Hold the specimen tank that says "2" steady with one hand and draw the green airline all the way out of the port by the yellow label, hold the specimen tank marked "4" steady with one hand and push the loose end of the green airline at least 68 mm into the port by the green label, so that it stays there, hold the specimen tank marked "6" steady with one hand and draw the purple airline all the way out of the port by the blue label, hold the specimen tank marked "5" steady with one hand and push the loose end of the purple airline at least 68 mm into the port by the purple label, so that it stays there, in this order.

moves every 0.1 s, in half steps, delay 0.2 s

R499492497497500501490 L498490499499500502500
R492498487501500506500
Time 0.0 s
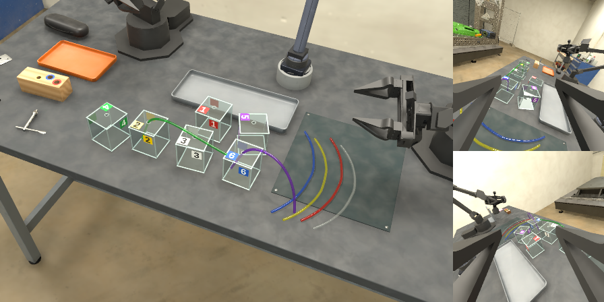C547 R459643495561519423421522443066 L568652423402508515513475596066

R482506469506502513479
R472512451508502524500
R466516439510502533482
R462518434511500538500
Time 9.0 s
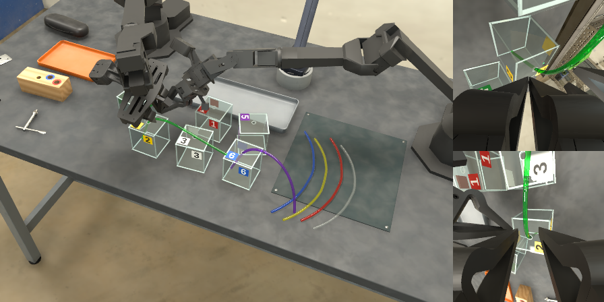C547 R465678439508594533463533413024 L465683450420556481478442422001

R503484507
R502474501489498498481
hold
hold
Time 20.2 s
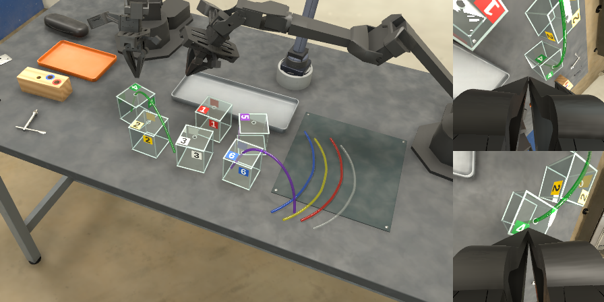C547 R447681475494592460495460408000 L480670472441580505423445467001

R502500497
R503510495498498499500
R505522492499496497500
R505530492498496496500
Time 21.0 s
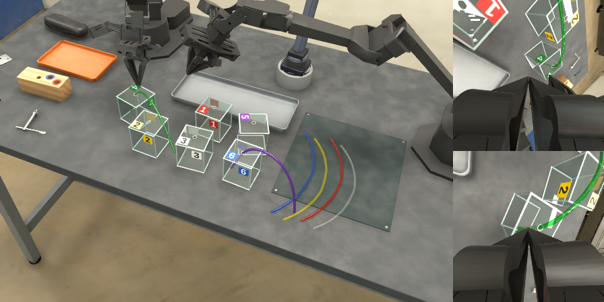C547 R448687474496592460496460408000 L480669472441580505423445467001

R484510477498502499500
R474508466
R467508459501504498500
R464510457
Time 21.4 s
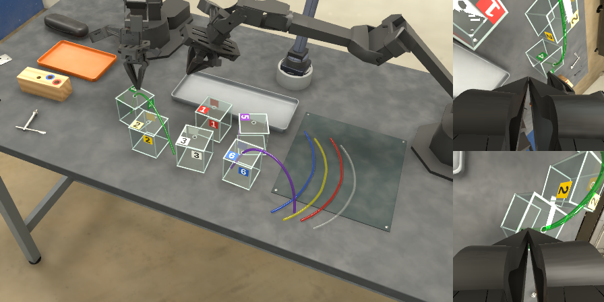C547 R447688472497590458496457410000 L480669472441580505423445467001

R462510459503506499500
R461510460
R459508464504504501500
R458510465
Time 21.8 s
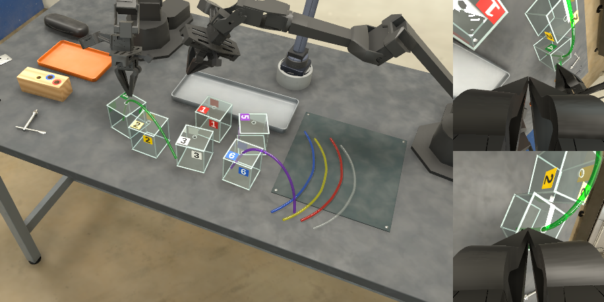C547 R442688464497590457495457410000 L480669472441580505423445467001

R458510465504500501500
R459510464504500501500
R461510465504500501500
R468510472
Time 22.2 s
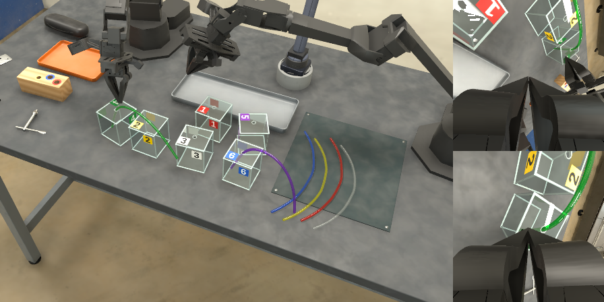C547 R437688458497590457496457410000 L480669472441580505423445467001

hold
hold
R489510502504500501500
hold
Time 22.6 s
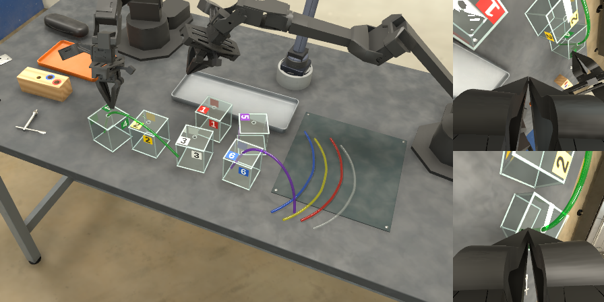C547 R434688454497590457496457410000 L480669472441580505423445467001

hold
R489484498502502501500 L511438479517490506506
R491460496499502502500 L526436460535478501509
R496440514499500502500 L546428430556464491500
R510424525496496502500 L561422406568454484506
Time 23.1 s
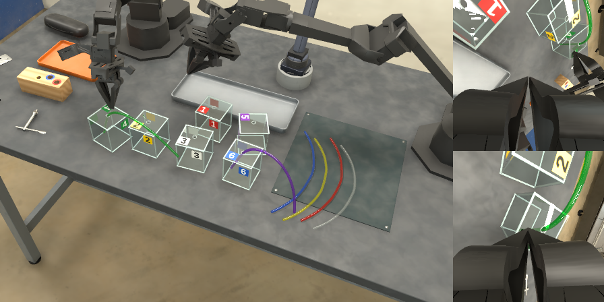C547 R434688455497591459496459409000 L481669471442581508423449461009

R548424507495486504500 L573418392573450476500
R590440480497474505500 L580420392576448471506
R625454455497466505500 L583426399577450469500
R640460446496462507500 L584434404577452469503
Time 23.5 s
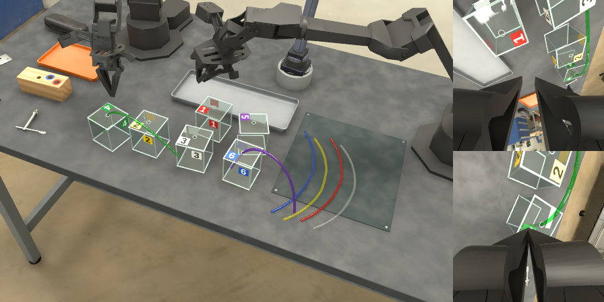C547 R439680457498592461501461408000 L491665456451584525433482428021

R643468443495464504500 L583444402577452469500
R642470440493468503500 L581454398579450470500
R641472437494470501500 L578464398578450472500
R641474437494474498500 L573474399579450475500
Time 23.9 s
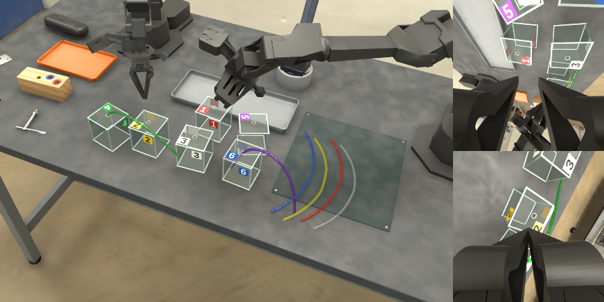C547 R461676449503592460520460411000 L503663439459578547458530414024

R644476436494476498500 L568494406581452474500
R646478438493478496500 L563512410584454474500
R651482441493480496500 L565518408587458473500
R650488445494482494500 L565528408587464473500
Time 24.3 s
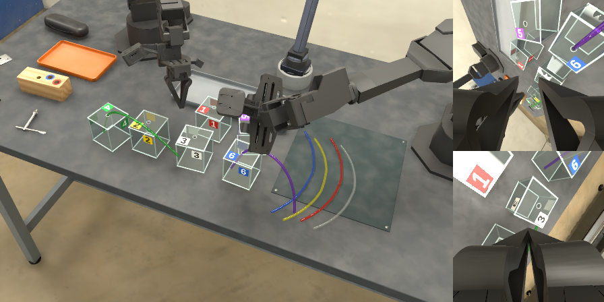C547 R483675440509591460532459415000 L514666423456561566491570430024

R635500450494486491500 L558536418582472477500
R612514453 L546534437570478484500
R571528460494494494500 L520524477548488493500
R537536469495498497500 L497512512524494499500
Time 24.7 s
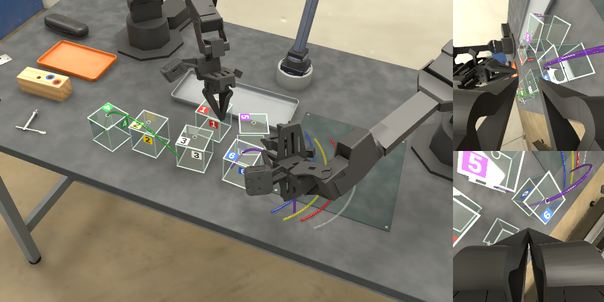C547 R505677433515590460539457418000 L524673409450535579513594468024

R514524478 L485500526
R505506484
R502492489497500498500 L491492513
hold
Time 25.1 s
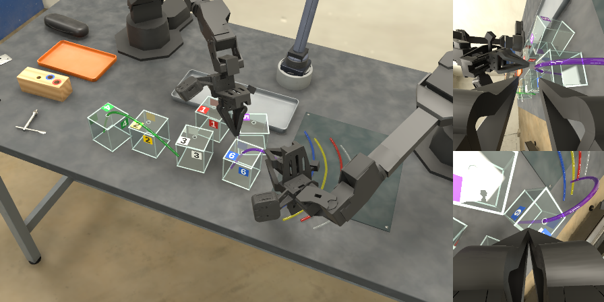C547 R509684430516590460539457419000 L524675410449527581516596478024

hold
R498490484495500497500 L495496511496500502500
R497496479 L490504522494500501500
R497502479493500496500 L484512535493498500500
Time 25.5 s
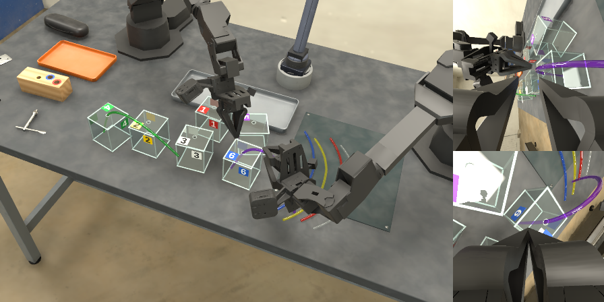C547 R509685430516590460539457419000 L524676411448527581516596478024

R498502482 L480518545496498499500
R498496489493500496500 L480514542
R498494496493500496500 L481506533499500502500
L487498520
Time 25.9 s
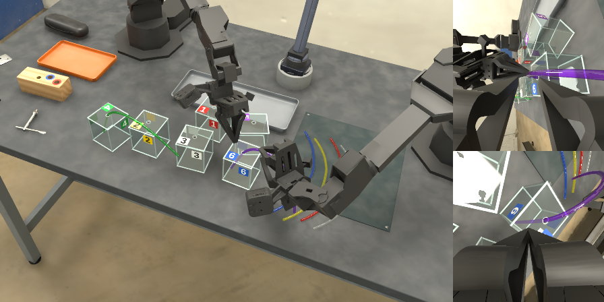C547 R509687427517589459539455419000 L521681416449530580518595476024

R497484498
L495494504
L496492502501500503482
hold
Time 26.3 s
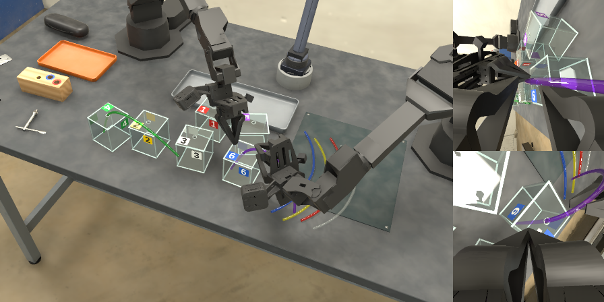C547 R509688427518589458538454420000 L520682419449530580518595476024

hold
hold
L496490502501500503497
hold
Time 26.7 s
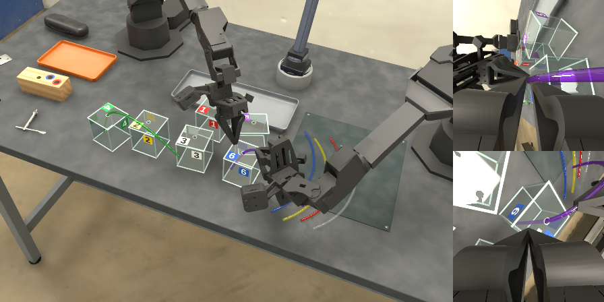C547 R509688427518589458538454420000 L520682419449530580519595476005

hold
L496490502501500503504
hold
hold
L496488502
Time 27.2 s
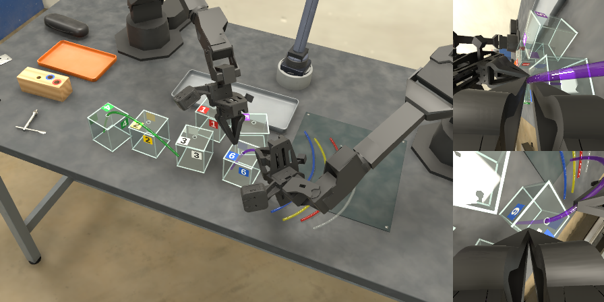C547 R509688427518589458538454420000 L520682419449530580519595476005

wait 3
L496486502499500502500
L493472500493500496500
L490458501485500486500
L486446503472502470500
L485438509461506458500
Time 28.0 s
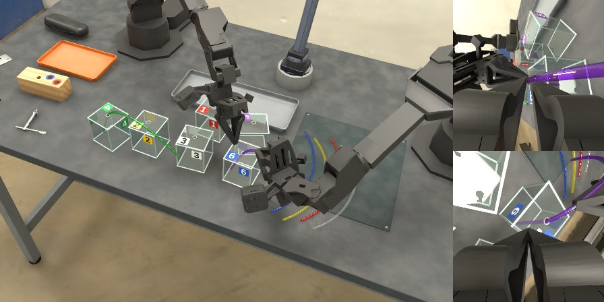C547 R509688427518589458538454420000 L520683418450534580525594476005

L487444513455506449500
L489454510452504445500
L491450506455500449500
L492438502461496460500
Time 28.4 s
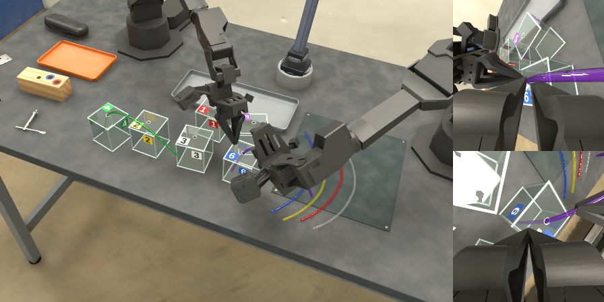C547 R509688427518589458538454420000 L519680420467561572552575460005

R497482498 L494420498479492489500
R498478496 L496398495495492516500
R499458494496500499500 L499374494501490527500
R502434497 L502350501503488528500
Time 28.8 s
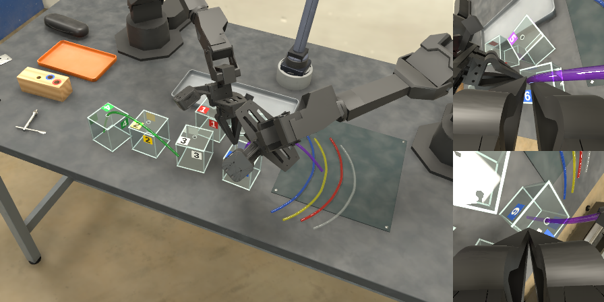C547 R509688427518589458538454420000 L518674421477575562565559452005

R508414517493494496500 L504360527500484519500
R518400543491490492500 L508378558499482509500
R525396579487482487500 L511398593495478504500
R529410610488478485500 L514416621494478501500
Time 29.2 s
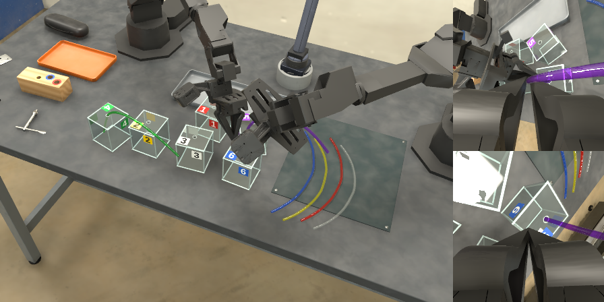C547 R509683430519589459540455420000 L518658422466572561565565460005

R528438618488476485500 L517436635493478500500
R523466611488478485500 L517452631494480501500
R518504574492486490500 L515476598496486502500
R515528536496492495500 L510494561
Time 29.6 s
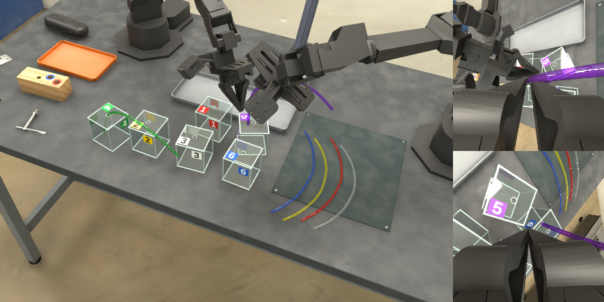C547 R513676447529587459547450427000 L520651441462574555572561467005

R510524511 L507496526
R507510500
R504504498
hold
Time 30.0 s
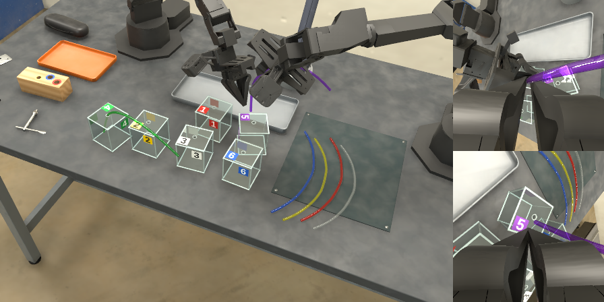C547 R514681452531586460548449429000 L521655449461575553574560469005

hold
R506506499499502497500 L508470498
R506520499501504496500 L513474494
R506530499 L515478491
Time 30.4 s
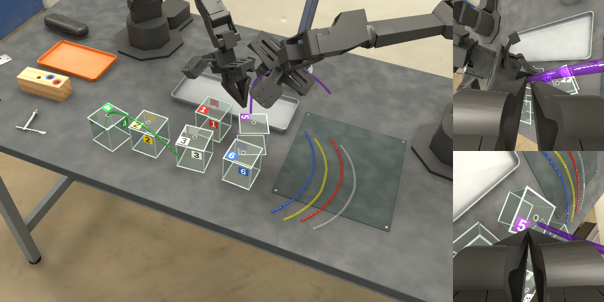C547 R514682452531586460548449429000 L521655449461575553574560469005

R506530499499502497500 L516480487498498511500
R502528501 L512482489499498509500
R501522503 L507482493
R501514503498498499500
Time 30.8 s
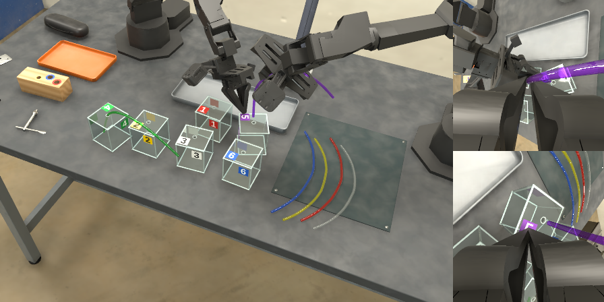C547 R514687452531586460546449427000 L523657447461576553574560469005

L503474499
hold
hold
L501480496499498504500
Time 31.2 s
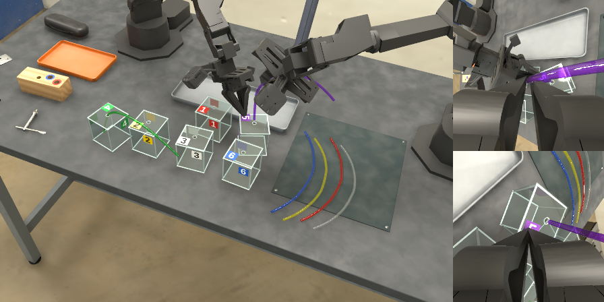C547 R515688451532585459546448428000 L523658447461576553574560469005

L499490494
L499496494
L499502494501498503500
L499506494
L499510497
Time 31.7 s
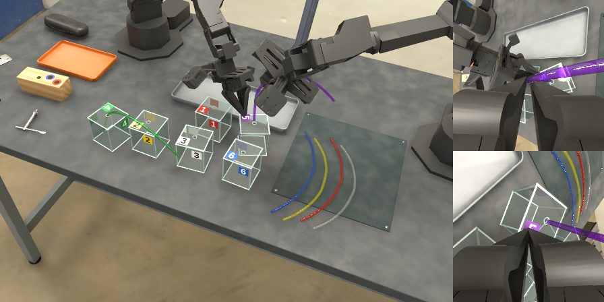C547 R515688451532585459546448428000 L523659447461576552574560469005

L499516497
L498516499501500503500
hold
L497502498
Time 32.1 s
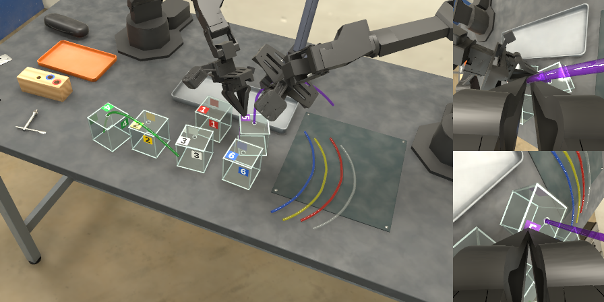C547 R515688451532585459546448428000 L523662446461576552574560469005

hold
hold
L499508497499500494500
L502524497497500483500
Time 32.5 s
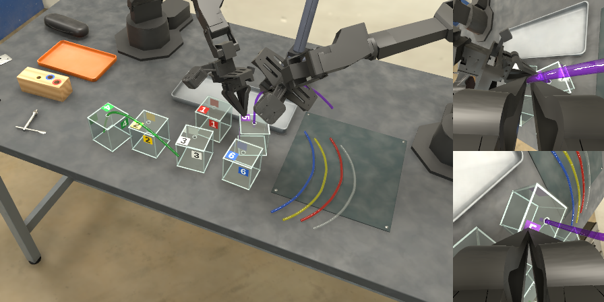C547 R515688451532585459546447428000 L523663446461576553574560469005

L505540496495500475500
L501542498495502475500
L496546502497504483500
L492546502
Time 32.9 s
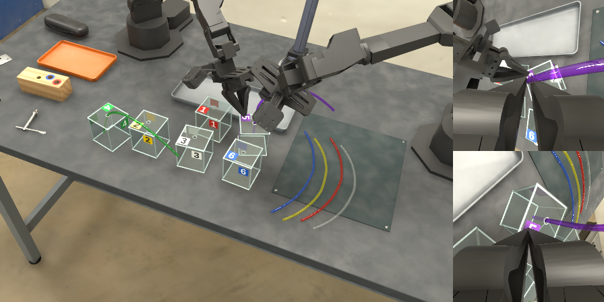C547 R515688451532585459546447428000 L524670446470581551581550469005

L489542502499502502500
L487534501499500509500
L492524502
hold
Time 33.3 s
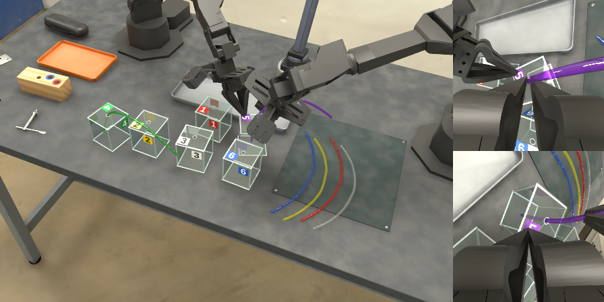C547 R515688451532585458546447429000 L524679445474582551582547467005

hold
hold
hold
hold
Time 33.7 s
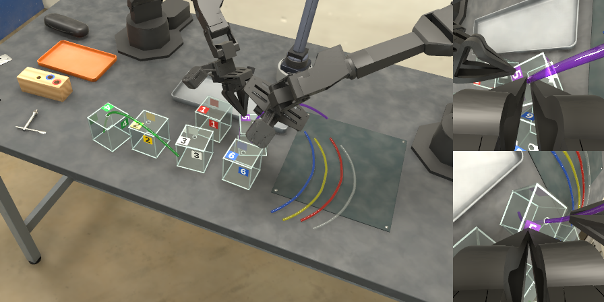C547 R515688451532585458546447429000 L523680445472582551581548467005

hold
hold
hold
hold
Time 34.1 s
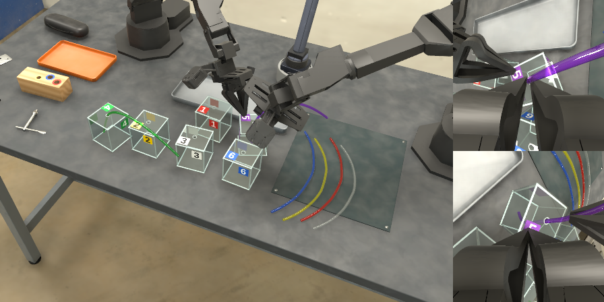C547 R515688451532585458546447429000 L523680445472582551581548467005

hold
hold
hold
L496480499499500504500
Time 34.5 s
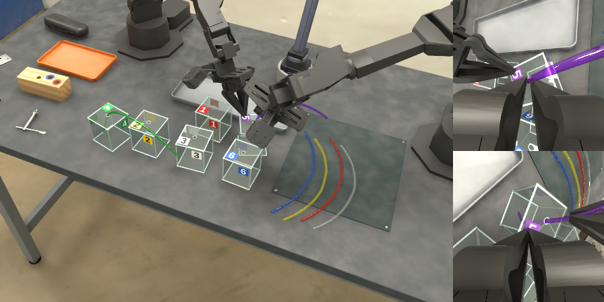C547 R515688451533585458546447429000 L523680445472582551582548467005

hold
hold
hold
L496480499499500504515
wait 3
R498504506 L494482501499500504495
R500480500500500500500 L496490502
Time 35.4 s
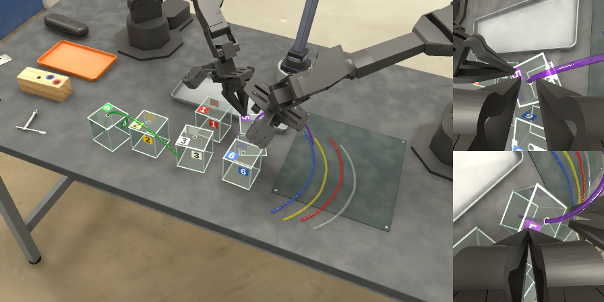C547 R515688451533585458546447429000 L523680445472582551582548467020

R502454497498500499500 L496494502501500503503
R498432499 L494492498
R490414508494502498510 L492488490
R475404527492500497507 L490478475501502503500
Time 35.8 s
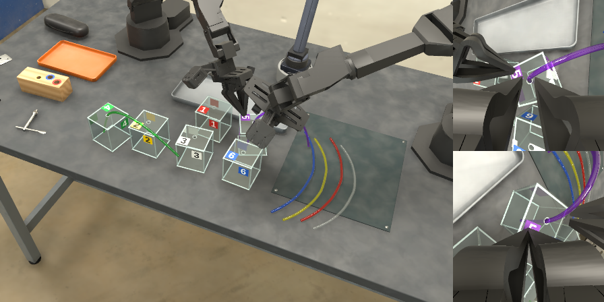C547 R514688452531586460547450427000 L523680445472582551581548467019

R461406549492500497515 L491458458
R453420565 L505424453498498506500
R451428564497500498522 L526398457497498508505
R458436556 L554388476
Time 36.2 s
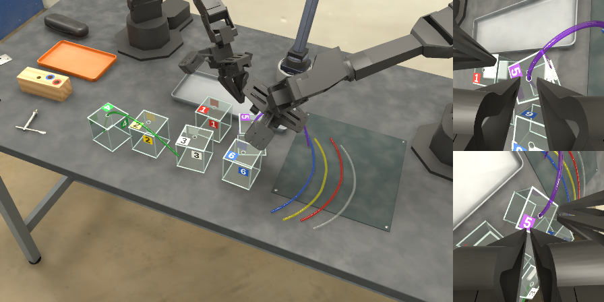C547 R511677457531586460547449428008 L523679442474582551582547467020

R464442548497502498516 L576384493497502512513
R469446544 L589402503
R472450539497502498511 L588420507498500506512
R474452536 L575432506
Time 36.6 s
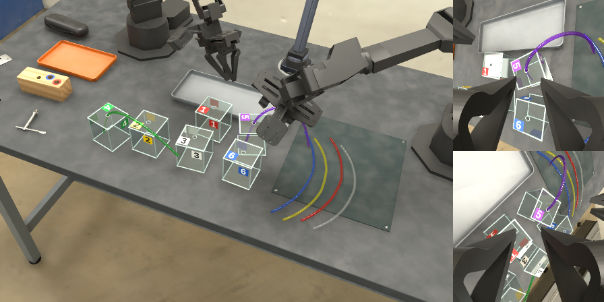C547 R504670466531586460546450427038 L531667438473582551581548467038

R479458532 L562442504
R485466523 L539456502
hold
hold
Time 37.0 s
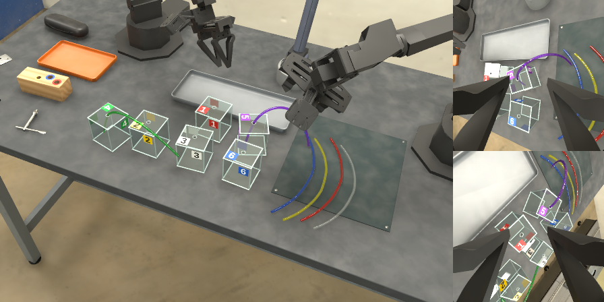C547 R500665471531586460546450427046 L542660439472582551581548467046

hold
hold
R499482502
hold
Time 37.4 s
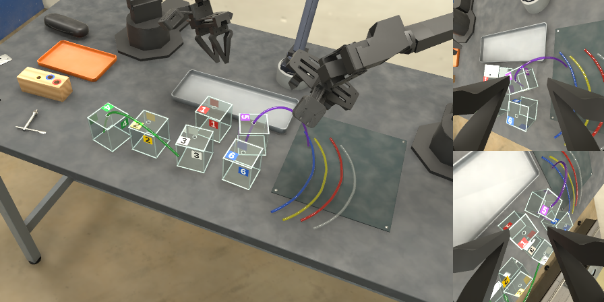C547 R500665472530586460546450427046 L543659439472582551581548467046

hold
hold
hold
hold
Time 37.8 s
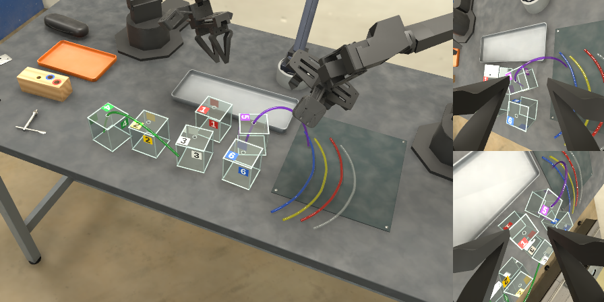C547 R500665472530586460546450427046 L543659439473582551581548467046

hold
hold
hold
hold
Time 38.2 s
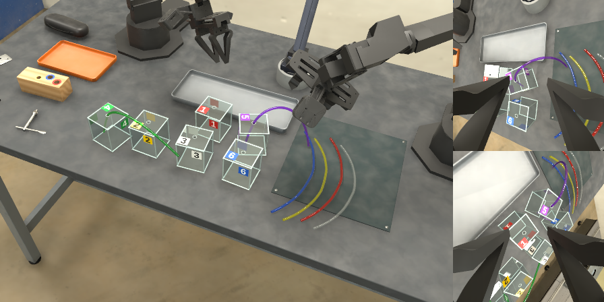C547 R500665472530586460546450427046 L543659439473582551581548467046

done
